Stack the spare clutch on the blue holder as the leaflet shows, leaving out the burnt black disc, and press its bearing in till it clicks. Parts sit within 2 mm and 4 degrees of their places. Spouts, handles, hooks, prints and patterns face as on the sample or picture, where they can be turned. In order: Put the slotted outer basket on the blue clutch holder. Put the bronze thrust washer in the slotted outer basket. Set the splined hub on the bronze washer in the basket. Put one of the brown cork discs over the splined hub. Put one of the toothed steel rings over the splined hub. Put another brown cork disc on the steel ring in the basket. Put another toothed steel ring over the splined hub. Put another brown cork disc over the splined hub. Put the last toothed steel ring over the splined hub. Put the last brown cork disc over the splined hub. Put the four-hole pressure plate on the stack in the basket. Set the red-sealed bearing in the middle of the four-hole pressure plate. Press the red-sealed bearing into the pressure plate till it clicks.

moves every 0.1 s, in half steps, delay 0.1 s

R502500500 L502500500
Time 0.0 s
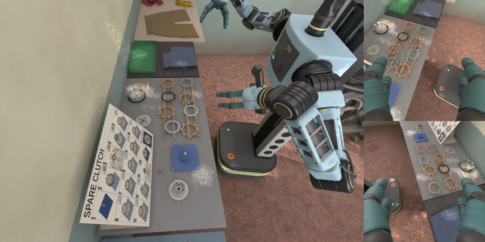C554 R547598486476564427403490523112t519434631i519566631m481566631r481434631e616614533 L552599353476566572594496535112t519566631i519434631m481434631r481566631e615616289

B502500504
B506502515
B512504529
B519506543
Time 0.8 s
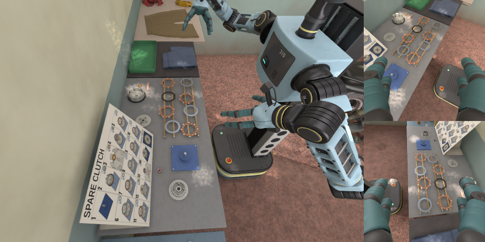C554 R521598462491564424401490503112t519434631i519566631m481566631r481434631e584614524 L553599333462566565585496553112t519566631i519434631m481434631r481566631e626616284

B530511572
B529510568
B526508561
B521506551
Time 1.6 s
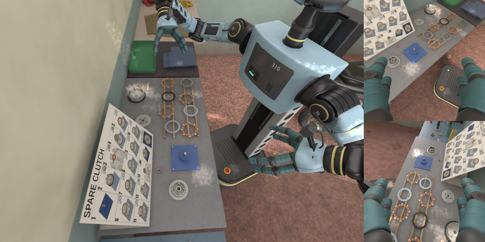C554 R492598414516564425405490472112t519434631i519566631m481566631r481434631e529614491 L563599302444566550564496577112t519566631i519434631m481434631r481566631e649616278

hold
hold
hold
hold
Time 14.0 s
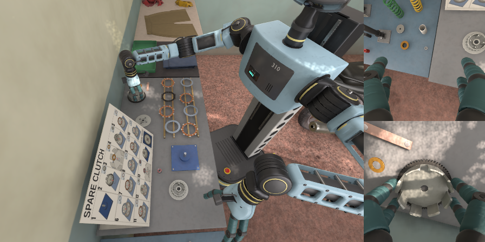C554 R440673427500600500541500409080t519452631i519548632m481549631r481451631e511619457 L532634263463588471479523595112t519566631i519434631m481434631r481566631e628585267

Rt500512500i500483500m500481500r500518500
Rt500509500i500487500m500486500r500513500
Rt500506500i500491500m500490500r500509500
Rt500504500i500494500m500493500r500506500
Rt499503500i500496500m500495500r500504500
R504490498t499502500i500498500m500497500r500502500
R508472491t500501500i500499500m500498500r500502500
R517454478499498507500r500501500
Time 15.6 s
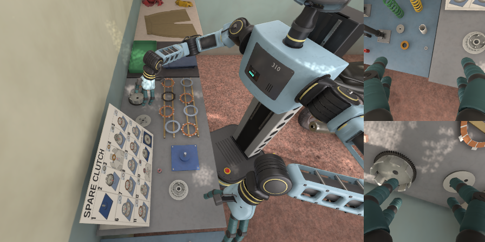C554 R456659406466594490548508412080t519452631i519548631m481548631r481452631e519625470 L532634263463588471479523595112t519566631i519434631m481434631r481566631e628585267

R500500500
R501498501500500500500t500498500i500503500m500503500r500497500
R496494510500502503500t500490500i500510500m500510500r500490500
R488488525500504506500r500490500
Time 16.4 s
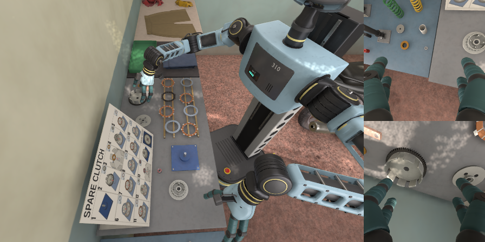C554 R452656413461592490544509411100t519442631i519558631m481558632r481442631e521623475 L532634263463588471479523595112t519566631i519434631m481434631r481566631e628585267

R473498551500506508500
R482510538502506507500
R490514523
R496508510500502503500
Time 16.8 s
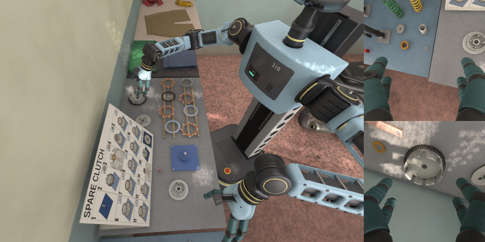C554 R447656422456589493540512409100t519442631i519558631m481558632r481442631e523621480 L532633263463588471479523595112t519566631i519434631m481434631r481566631e628585267

hold
hold
R497508500501500490500
R492516500503500479500
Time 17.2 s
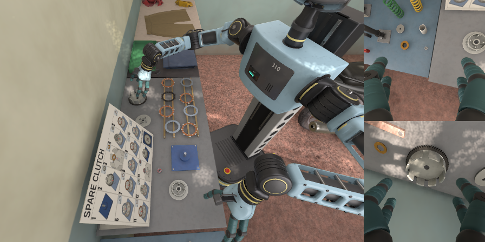C554 R446657422456589493539512409100t519442631i519558631m481558632r481442631e524621480 L532634263463588471479523595112t519566631i519434631m481434631r481566631e628585267

R489526501506500467500
R489530498507500463500
R487532496507500460500
R487534496507500460500
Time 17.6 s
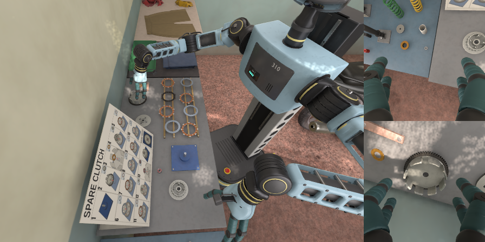C554 R444662422475597496541507409100t519442631i519558631m481558632r481442631e519622473 L532634263463588471479523595112t519566631i519434631m481434631r481566631e628585267

R489536498507500463500
R490538499506500467500
R494536500505500480500
R499532501502500491500
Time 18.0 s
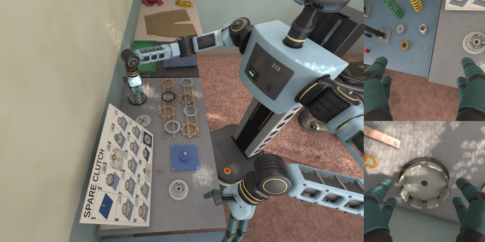C554 R442669422498600499542500409100t519442631i519558631m481558632r481442631e512620459 L532634263463588471479523595112t519566631i519434631m481434631r481566631e628585267

R501522501501500499500
hold
hold
hold
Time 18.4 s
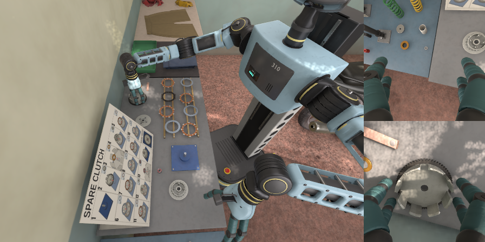C554 R442673422500600500542500409100t519442631i519558631m481558632r481442631e511620456 L532633263463588471479523595112t519566631i519434631m481434631r481566631e628585267

hold
Rt500510500i500495500m500490500r500510500
hold
Rt500504500i500495500m500497500r500504500
Rt500502500i500495500m500497500r500503500
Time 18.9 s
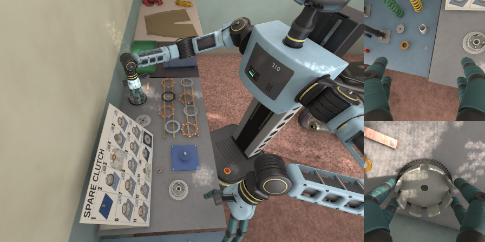C554 R442673422500600500542500409088t519450631i519554631m481550632r481450631e511620456 L532634263463588471479523595112t519566631i519434631m481434631r481566631e628585267

Ri500498501m500499500r500501500
Rt500508500i500490501m500490500r500511500
Rt500514500i500480501m500480500r500520500
Rt500517500i500475500m500474499r500525499
Rt500512500i500481500m500480500r500519500
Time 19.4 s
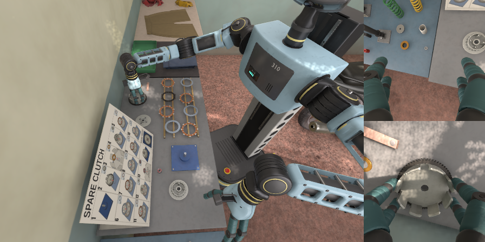C554 R442673422500600500542500409079t519453631i519548632m481548632r481453631e511620456 L532634263463588471479523595112t519566631i519434631m481434631r481566631e628585267

Rt499508500i500488500m500486500r500513500
Rt499505500i500492500m500491500r500508500
Rt499503500i500495500m500494500r500505500
Rt500502500i500497500m500496500r500503500
Rt500501500i500499500m500497500r500502500
R504488498t500501500i500500501m500498500r500501500
R507472493t500500501i500501500m500499500r500500501
R516456479499498507500
R532448462496496516500t500503500i500496500m500495500r500504500
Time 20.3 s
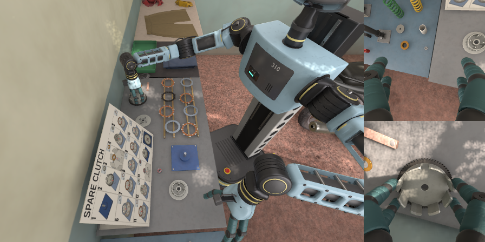C554 R442672421500600500542500409083t519451631i519550632m481550631r481451631e511619456 L532634263463588471479523595112t519566631i519434631m481434631r481566631e628585267

R547452445494492527500t500506500i500492501m500492501r500509500
R555462437490490534500t500507500i500490501m500490501r500510500
R560472431488490537500t500497500i500501500m500503500r500497500
R544482448490492526500i500504499
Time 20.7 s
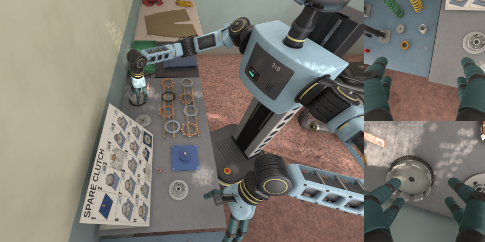C554 R449663413485599497545504411071t519457631i519544632m481543632r481458632e515622463 L532634263463588471479523595112t519566631i519434631m481434631r481566631e628585267

R526492472
Rr500497499
hold
hold
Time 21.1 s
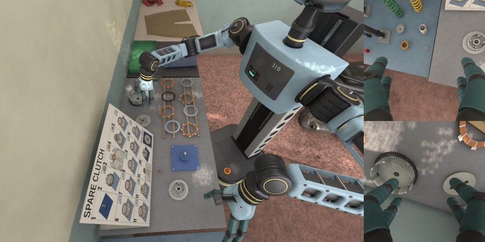C554 R454661406474596492548506412080t519452631i519548631m481548631r481452632e517624467 L532634263463588471479523595112t519566631i519434631m481434631r481566631e628585267

R495486520499502507500t500491500i500509500m500509500r500491500
R485476540498506514500t500490500i500511500m500510500r500490500
R476468562497510521500r500491500
R471472571495510523500
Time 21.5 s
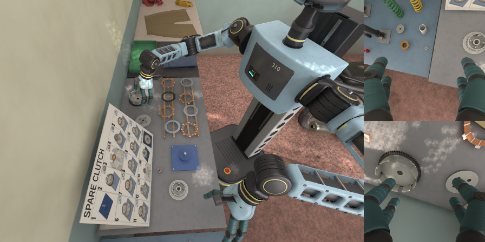C554 R453659408470595492546507412093t519445632i519554632m481554632r481446631e518623470 L532634263463588471479523595112t519566631i519434631m481434631r481566631e628585267

R473486565497510521500
R480504549498508517500
R490510529
R496506513500502506500
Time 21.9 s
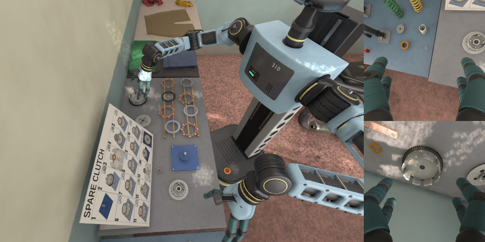C554 R448656420457590492540511409100t519442631i519558631m481558631r481442631e522621479 L532633263463588471479523595112t519566631i519434631m481434631r481566631e628585267

hold
hold
hold
R497508500501500490500
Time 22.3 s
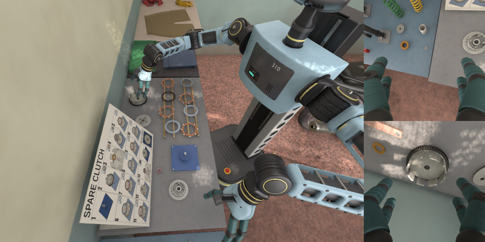C554 R447657421455589493539512409100t519442631i519558631m481558631r481442631e523621480 L532634263463588471479523595112t519566631i519434631m481434631r481566631e628585267

R493516499503500479500
R487526499506500467500
R486530498505500462500
R487534499507500460500
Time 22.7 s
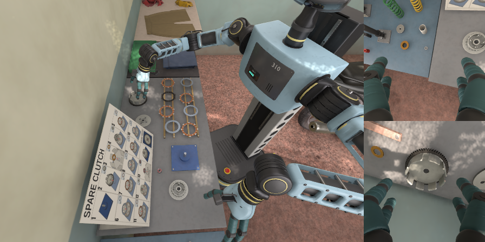C554 R446660421465594494540509409100t519442631i519558631m481558631r481442631e520621475 L532633263463588471479523595112t519566631i519434631m481434631r481566631e628585267

R487534499507500460500
R489536498507500463500
R490538496506500467500
R494536497505500480500
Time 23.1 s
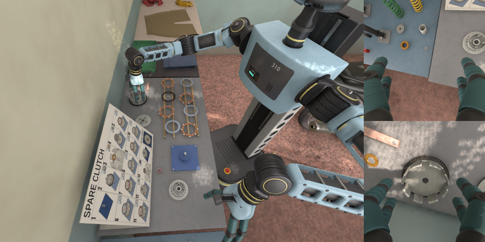C554 R443667421490600498541502409100t519442631i519558631m481558631r481442631e513620463 L532633263463588471479523595112t519566631i519434631m481434631r481566631e628585267

R499532501504500490500
R501520501
R503510503
hold
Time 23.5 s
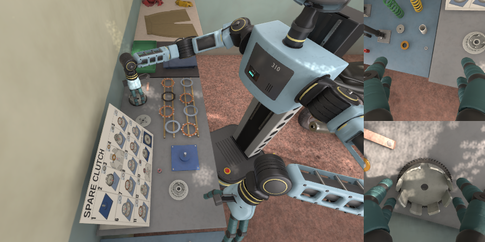C554 R443673421501600500541500409100t519442631i519558631m481558631r481442631e511619455 L532634263463588471479523595112t519566631i519434631m481434631r481566631e628585267

hold
hold
Rt500510500i500490500m500491500r500510500
Rt500503500i500495501m500495501r500506501
Rt500502500i500498500m500497500r500503500
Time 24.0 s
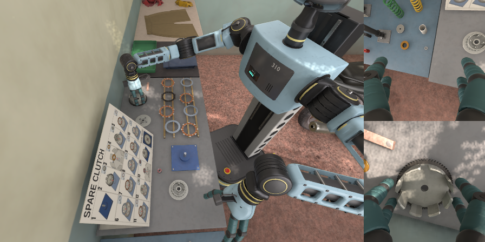C554 R443673421500600500541500409091t519447632i519554632m481554632r481446631e511620455 L532634263463588471479523595112t519566631i519434631m481434631r481566631e628585267

Rt500504499i500497499m500497499r500504499
Rt500504499i500498499r500503499
Rt500504500i500497500m500497500r500504500
Rt500504500i500496500m500495500r500505500
Rt500509501i500487501m500487501r500513501
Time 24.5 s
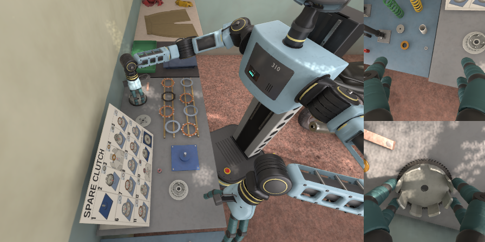C554 R443673421500600500541500409083t519451631i519550631m481550631r481451631e511620456 L532634263463588471479523595112t519566631i519434631m481434631r481566631e628585267

Rt500513500i500481500m500480500r500519500
Rt500509500i500487500m500486500r500514500
Rt500506500i500491500m500490500r500510500
Rt500504500i500494500m500493500r500507500
Rt500503500i500496500m500495500r500505500
Rt500502500i500497500m500496500r500503500
Rt500501500i500498500m500497500r500502500
Ri500499500m500498500
R504490498t500501500r500501500
R508474494i500500501m500499500
R518458481497498506500
R531448463495494517500i500499500
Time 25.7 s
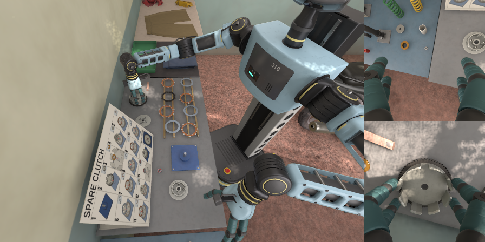C554 R443671420500600500541500409082t519452631i519550631m481550631r481451631e511619456 L532634263463588471479523595112t519566631i519434631m481434631r481566631e628585267

R544448448494492527500i500498500m500498501
R554460438490492534500t500499500m500499500r500499500
R558470431486490536500r500499500
R544484448488492525500
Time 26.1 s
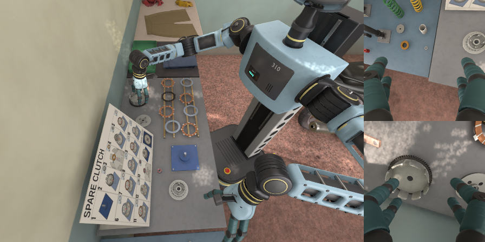C554 R451662410482598496545504411080t519453631i519549631m481548631r481452631e514622463 L532634263463588471479523595112t519566631i519434631m481434631r481566631e628585267

R524492473
hold
hold
R494488519499502507500t500498500i500501499m500502500r500498500
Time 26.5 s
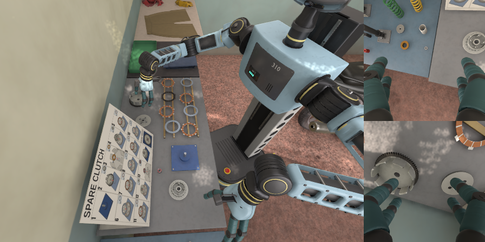C554 R455661405475596492547505412080t519452631i519549631m481548631r481452631e517624467 L532634263463588471479523595112t519566631i519434631m481434631r481566631e628585267

R486476539498506514500t500490500i500509499m500509500r500491500
R477468561497510521500i500509500
R473470568497510524500m500507500
R476488562495510523500
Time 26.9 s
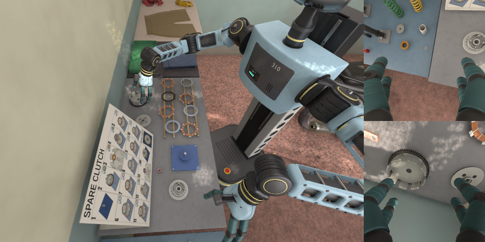C554 R451657412465593491543508410097t519443631i519556631m481555631r481445631e519622472 L532634263463588471479523595112t519566631i519434631m481434631r481566631e628585267

R482504546497508519500
R490510529
R496506513500502506500
hold
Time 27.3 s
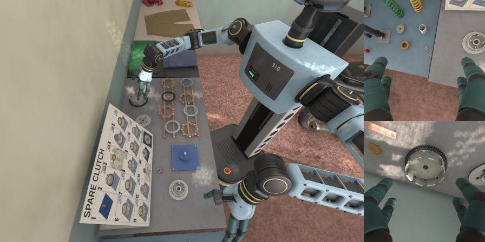C554 R448657420456589492538510408099t519442631i519558631m481557631r481443631e523621480 L532633263463588471479523595112t519566631i519434631m481434631r481566631e628585267

hold
hold
R497508500502500489500
R493516499503500479500
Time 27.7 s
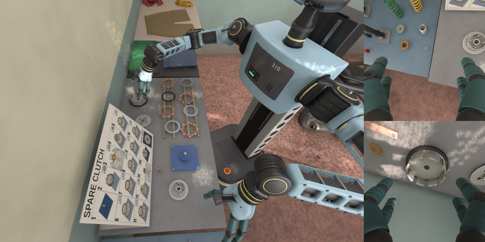C554 R448657420456589492538511408099t519442631i519558631m481558631r481443631e523621480 L532634263463588471479523595112t519566631i519434631m481434631r481566631e628585267

R489526498506500467500
R487530499507500463500
R486532498509500460500
R487534496509500460500
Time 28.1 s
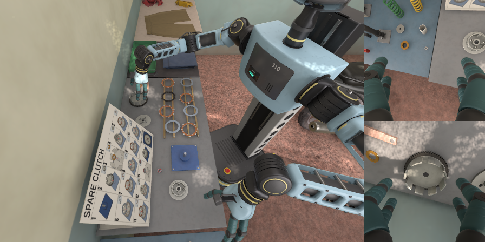C554 R446662420475597495540506408099t519442631i519558631m481558631r481443631e519621473 L532634263463588471479523595112t519566631i519434631m481434631r481566631e628585267

R487536496507500463500
R491538498506500467500
R494536500503500479500
R499532501
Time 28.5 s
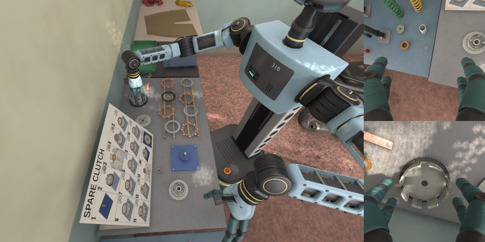C554 R444669419498600499541500409099t519442631i519558631m481558631r481443631e512620459 L532634263463588471479523595112t519566631i519434631m481434631r481566631e628585267

R501522501501500499500
hold
hold
hold
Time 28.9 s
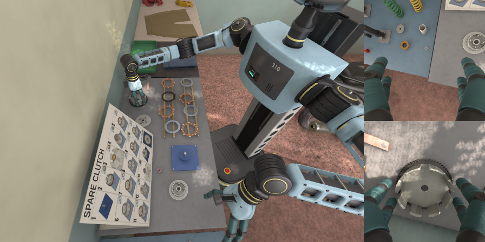C554 R444673419500600500541500409099t519442631i519558631m481558631r481443631e511620456 L532633263463588471479523595112t519566631i519434631m481434631r481566631e628585267

Rt500507500i500495500m500494500r500505500
Rt500511500i500489500m500489500
Rt500506500m500495500r500505500
Rt500505500i500496500m500495500r500505500
Ri500501500m500496500r500505500
